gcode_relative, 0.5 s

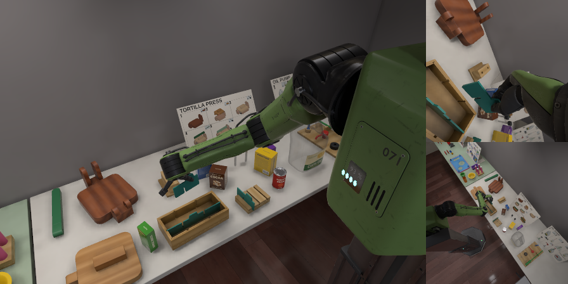R 261 -557 955, -55 -13 -82, 30 -95 -5, 0, tips 15 39 125, 24 53 126, 6 55 124, -10 41 61. Base. Camera 399 194 1668, -24 -77 -59, -95 32 -3

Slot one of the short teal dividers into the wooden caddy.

G91 G1 X21.6 Y-9.2 Z-32.1 A3.1 B-2.3 C20.7 S0.2
